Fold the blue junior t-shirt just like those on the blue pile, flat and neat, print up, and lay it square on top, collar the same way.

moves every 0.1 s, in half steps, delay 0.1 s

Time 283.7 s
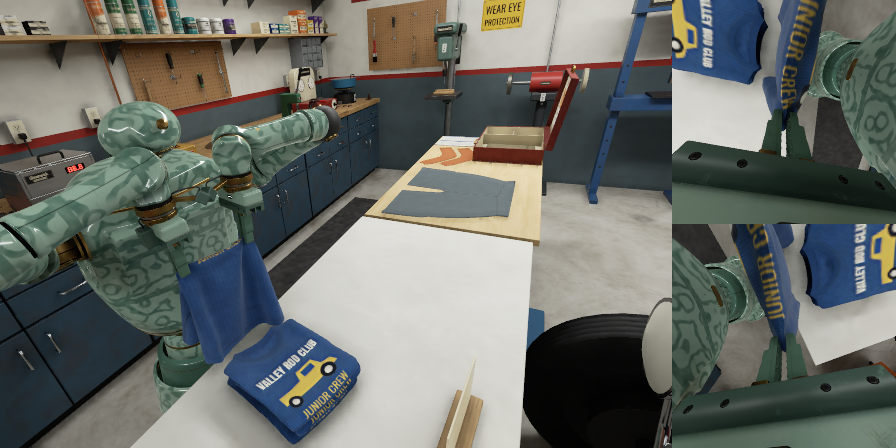C527 R415596395503600504575500434008e371556337 L441597426496600496425500566007e489543484

R500496500 L504496499
R502496500 L504496497
hold
hold
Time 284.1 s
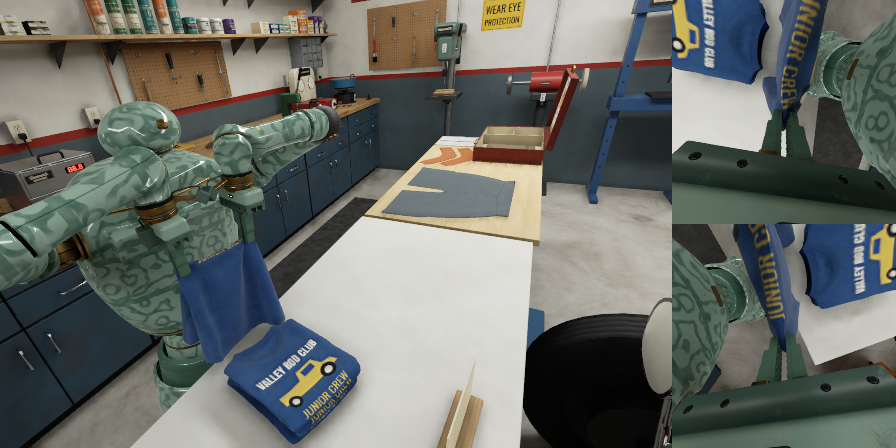C527 R415595395503600504575500434008e371556337 L441596426496600496425500566007e489543484

hold
hold
B503500500
B508500500
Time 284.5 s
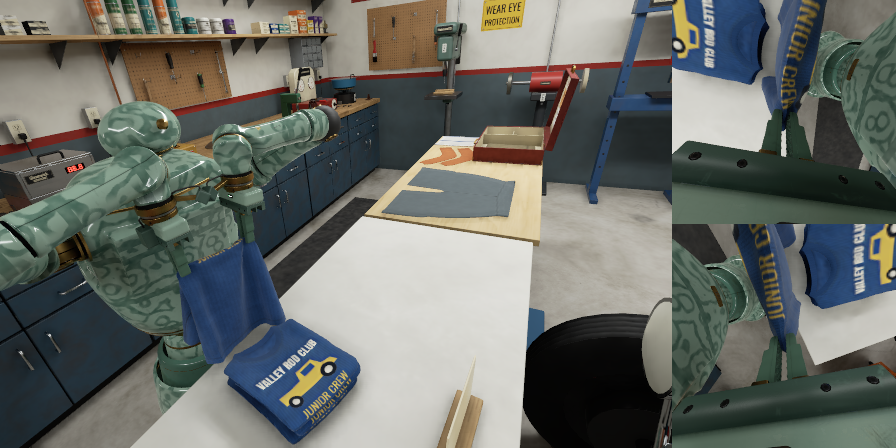C527 R415595395503600504575500434008e371556337 L441596426496600496425500566007e489543484

B514500500
B517500500
B520500500
B521500501
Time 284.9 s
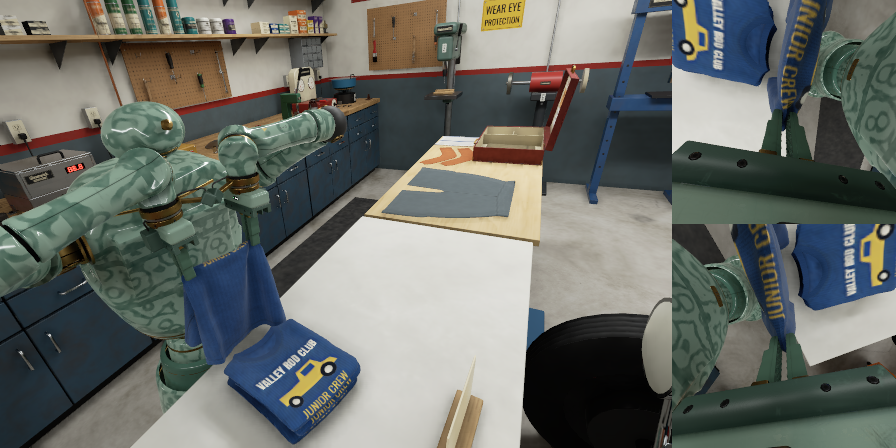C527 R420595391503600504575500434008e375556333 L446596421496600496425500566007e493543481

B522500501
B521500500
B518500500
L498498502 B514500500
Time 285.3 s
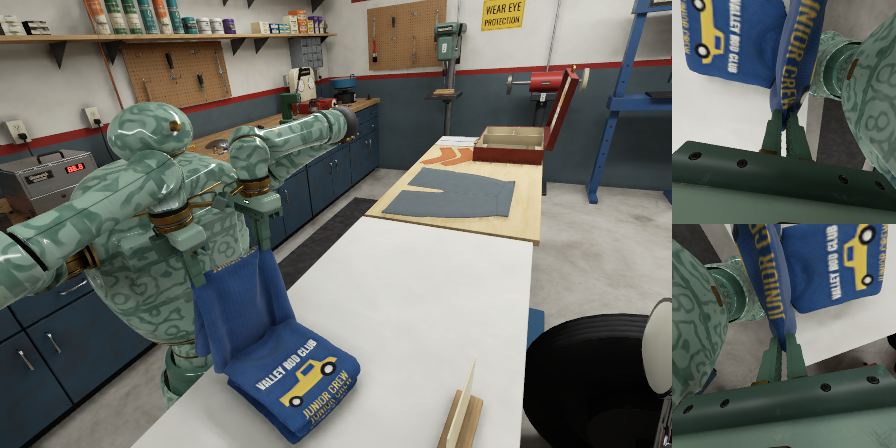C527 R427595385503600504575500434008e382556327 L453596415496600496425500566007e500543475

B510500500
hold
hold
R496498503
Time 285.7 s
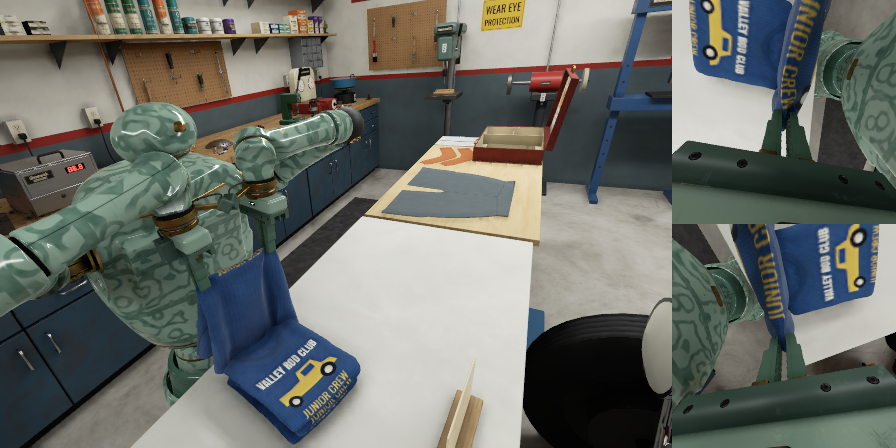C527 R430595382503600504575500434008e385556324 L456596413496600496425500566007e503543472

hold
hold
hold
hold
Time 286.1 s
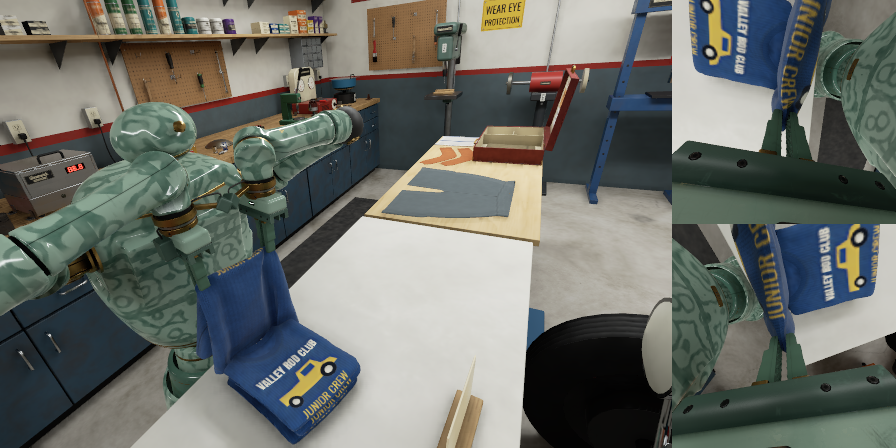C527 R429595383503600504575500434008e385556324 L456596413496600496425500566007e503543472

hold
hold
hold
hold
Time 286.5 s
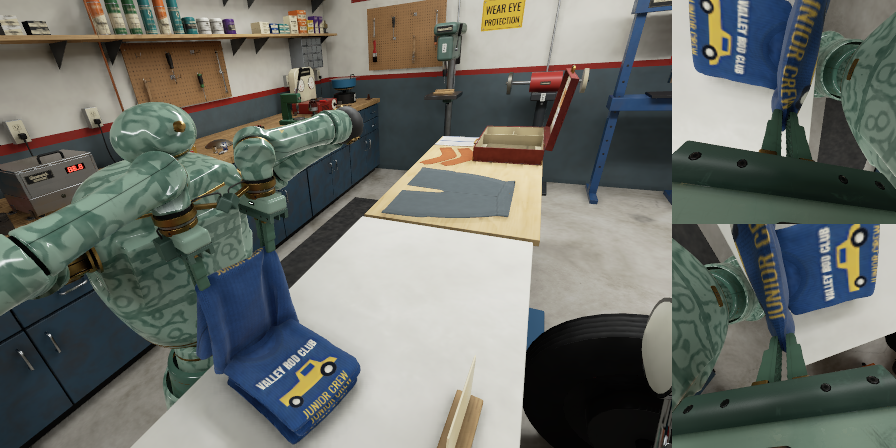C527 R429595383503600504575500434008e385556324 L456596413496600496425500566007e503543472

hold
hold
hold
hold
hold
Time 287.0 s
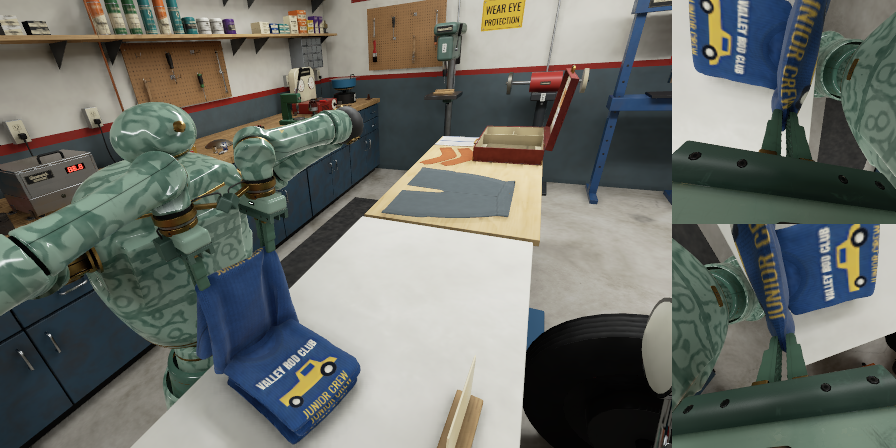C527 R429595383503600504575500434008e385556324 L456596413496600496425500566007e503543472

hold
hold
R497500496 L495500497
R494500491 L493500493502500500500
R492498489 L492500489
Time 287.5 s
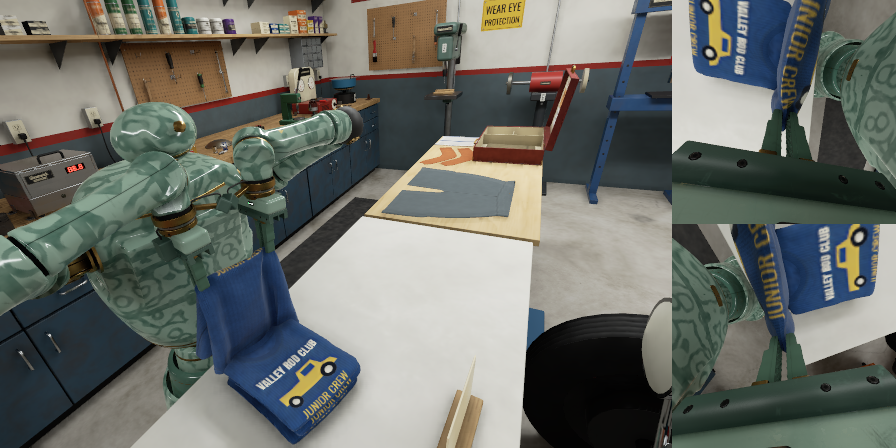C527 R429595382503600504575500434008e385556324 L455596413496600496425500566007e503543472

R494498489 L494498489
R496498491 L496498491
R498498490 L496498491
R498498488 L498500488
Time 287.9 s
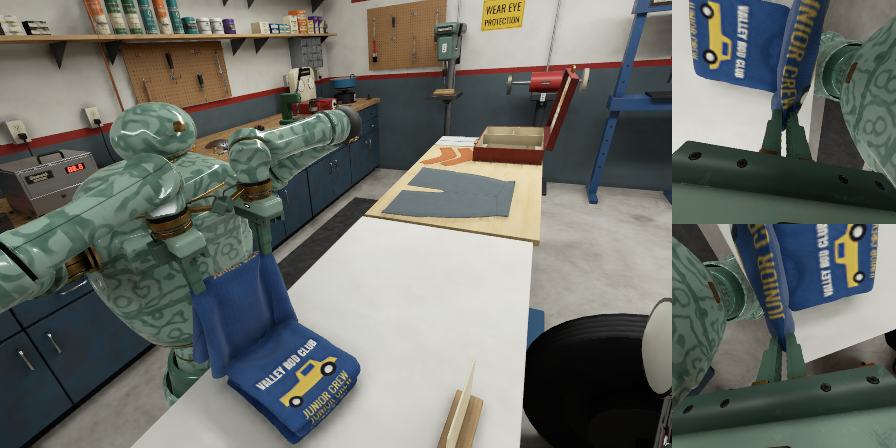C527 R428595380503600504575500434008e382556323 L454596410497600497425500566007e502542469

R498498488 L500500490
R500500490 L500498490
R502500491 L500498492
R503498493 L503500493
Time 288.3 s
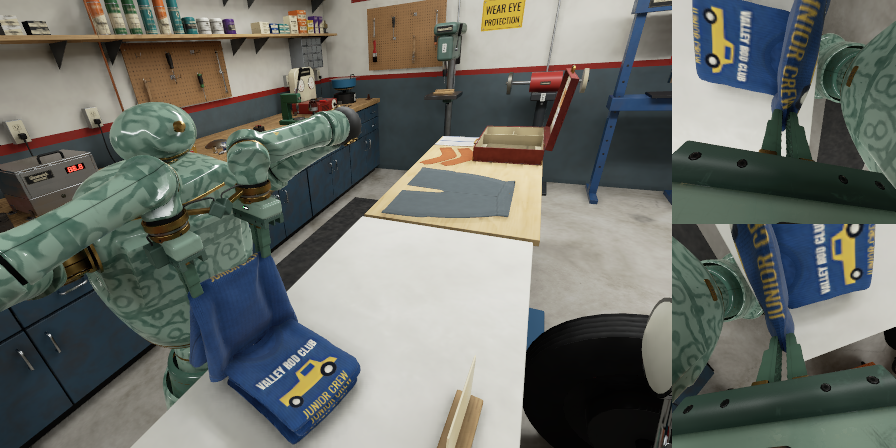C527 R428595377503600504575500434008e380556322 L454596408497600497425500566007e502542467

R505498493 L505500493
R507500493 L505500493
R507502493 L505500493
R506502491 L507502493
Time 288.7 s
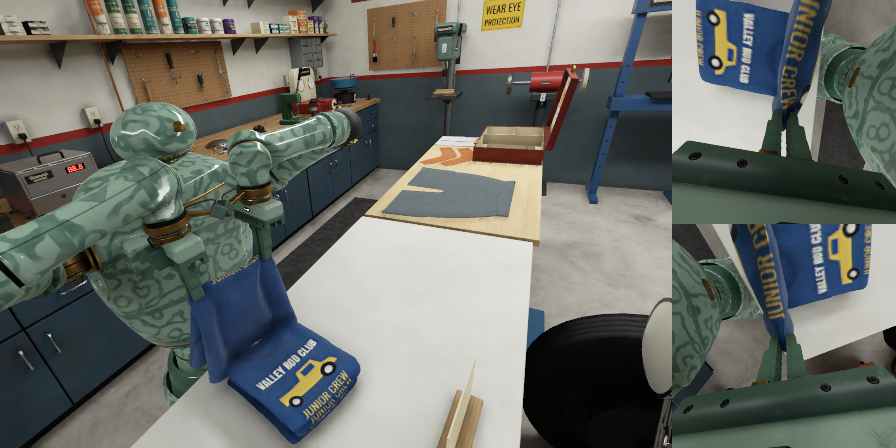C527 R429595375503600504575500434008e380556322 L455596406497600497425500566007e502542466

R508504490 L510504490
R510506490502500500500 L510506490500500502500
R512508489502500502500 L512508489
R512508489 L512508487
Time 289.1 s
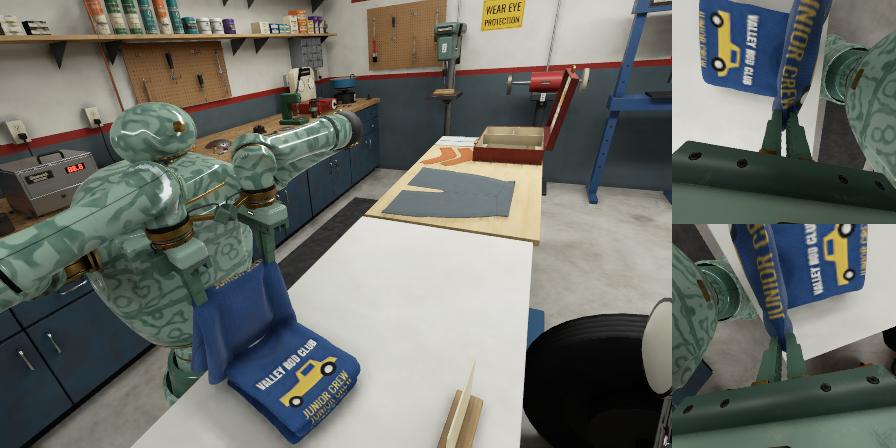C527 R431597373503600505575501434008e379557321 L457598404496600497425499566007e502544465

R512508489 L512508487500498502500
R514508487500500502500 L512508489
R514510487502500502500 L514510489502500502500
R514512489502498502500 L514512487502500502500
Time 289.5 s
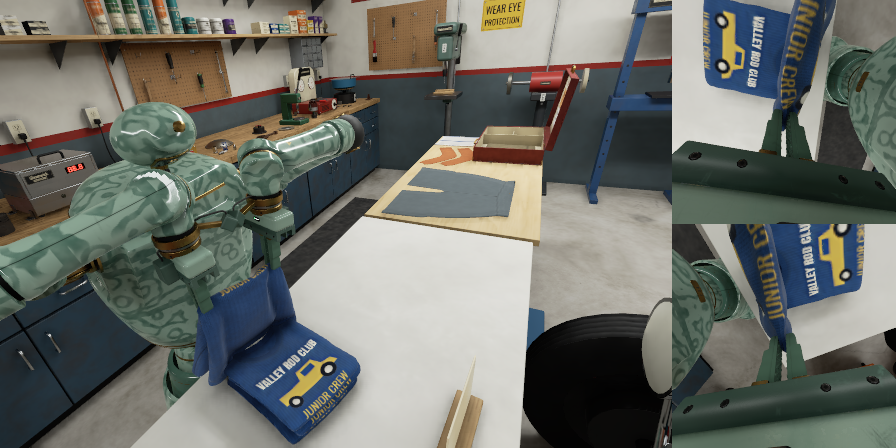C527 R434599370501600506575503434008e380558321 L460600401494600498425497566007e503546463

R514512487 L512512487
R512510489500500502500 L512510489500500502500
R512508491502500502500 L511508492502500502500
R512510491502500502500 L512508489502498502500
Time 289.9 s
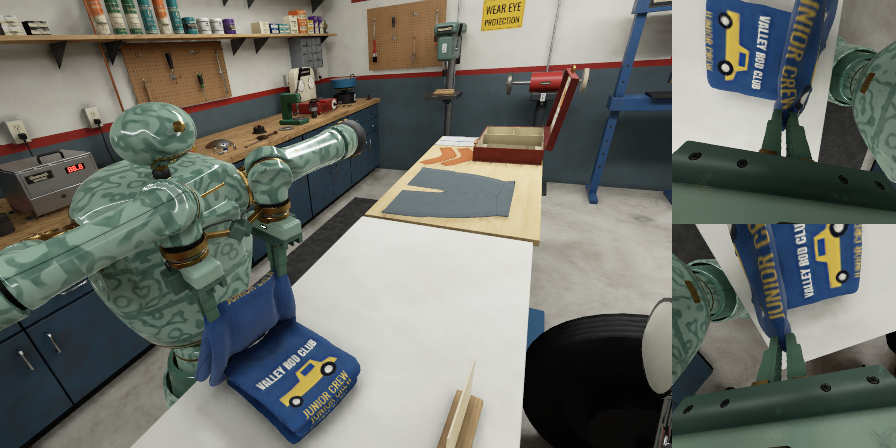C527 R437602367500600507575505434008e380560321 L463603399493600499425495566007e504549462

R512510489502500502500 L512510489503500504500
R514512489503500504500 L512512489503500504500
R516514489503500504500 L514514491503500504500
R514514489503500504500 L516514490503500504500
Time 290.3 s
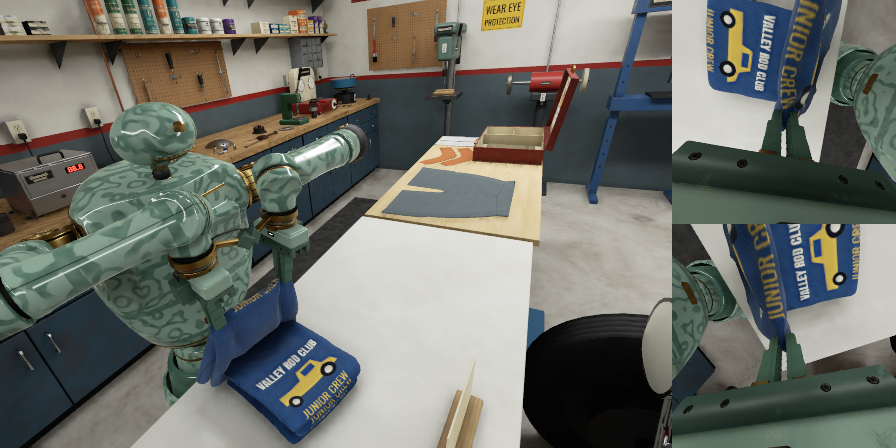C527 R440604365497600509575508435008e382561321 L466605396491600502425492565007e504551460

R514514489503498504500 L516516490503498505500
R516516490505498505500 L514516489503498505500
R518516490505500505500 L514516489503500505500
R516514490503500505500 L514514491505500505500
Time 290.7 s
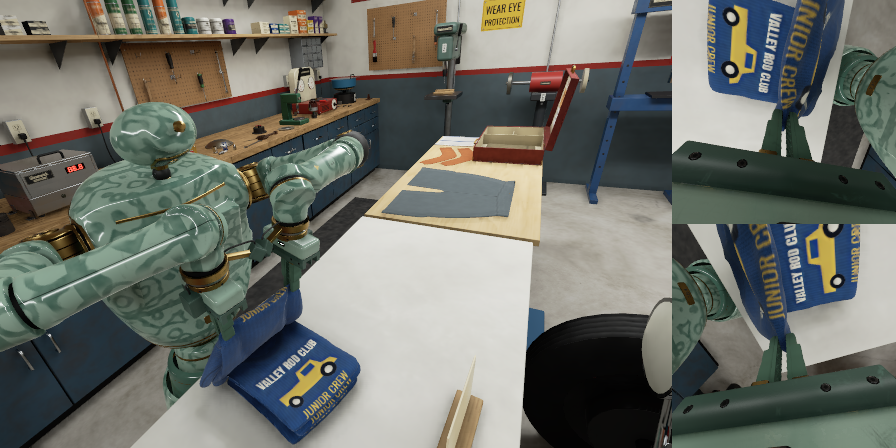C527 R444608362494599512576513436008e384563322 L470609394487599504425487564007e505555459

R514514491503500505500 L514514491505498503500
R514514491505500503500 L514514491503498504500
R514514491505498503500 L514514491503500504500
R513512493503498504500 L513512493503500504500
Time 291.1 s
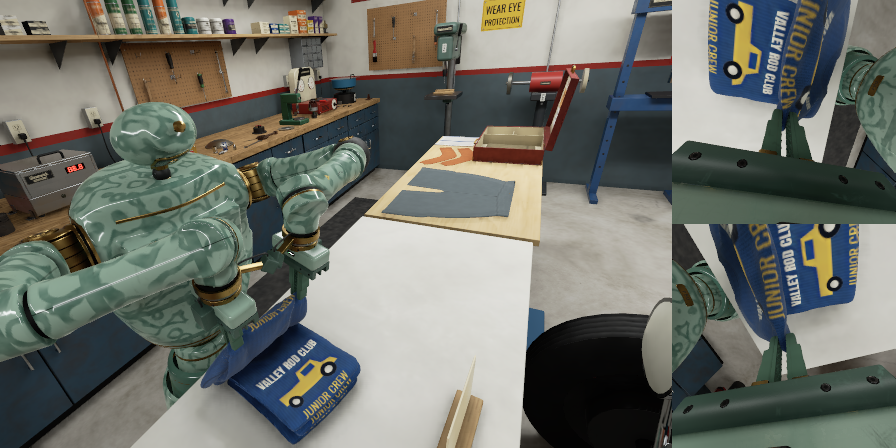C527 R447611360490598516575518436008e387565323 L473612392483598507425482563007e505558457

R511510496503500504500 L511510496503500504500
R509508496503500504500 L509508496503500504500
R507508494 L505506495503500504500
R505506497500500502500 L504504497
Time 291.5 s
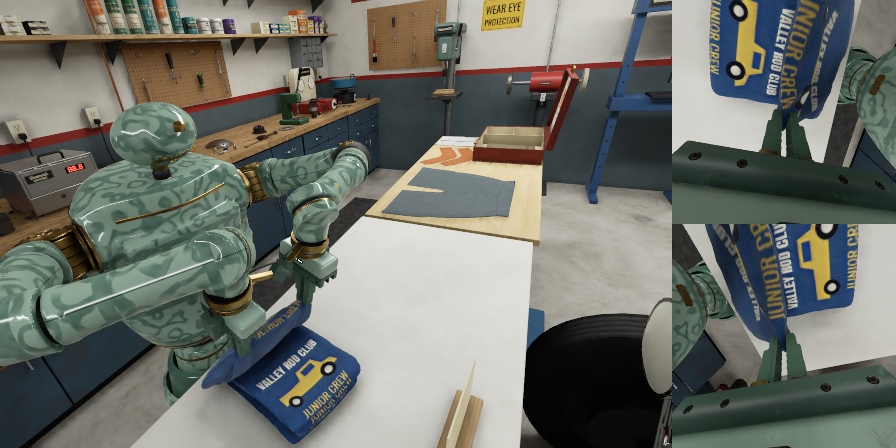C527 R450614359487598518575522437008e390566324 L476615390480598510425479563007e506561455

R502502500 L502502500
hold
hold
hold
R505504497502500502500 L505506497503500504500
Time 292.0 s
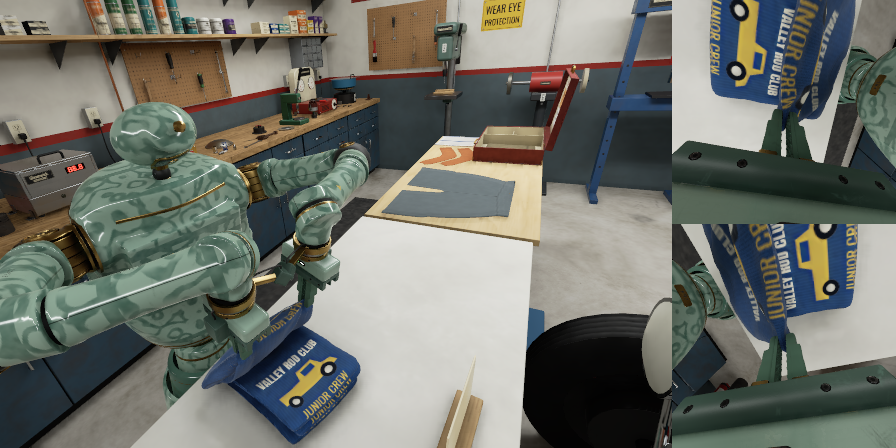C527 R451614358486597518575522437008e391566324 L476615390480597510425478563007e505561455

R511510494505500503500 L511512494503500505500
R512514491505500505500 L512514491503500505500
R511514492505500505500 L511512492505500505500
R511514494503500505500 L511512494
